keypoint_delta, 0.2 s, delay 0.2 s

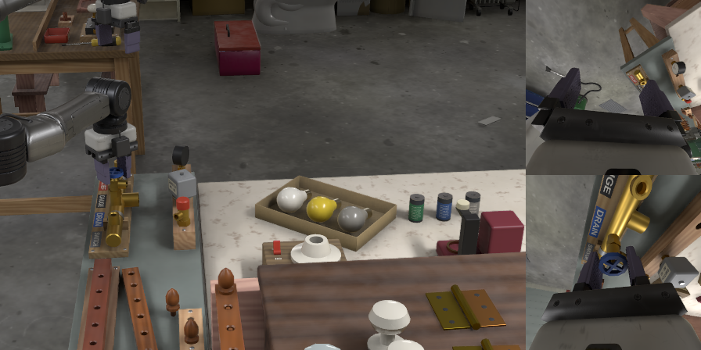R -311 803 1660, 0 100 0, 77 0 64, 39. L -350 644 2061, 0 100 -2, 74 -2 -67, 94. Base. Camera 927, 0 44 90, 100 0 0

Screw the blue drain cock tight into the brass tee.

R499500500500500548504500452 L500500500
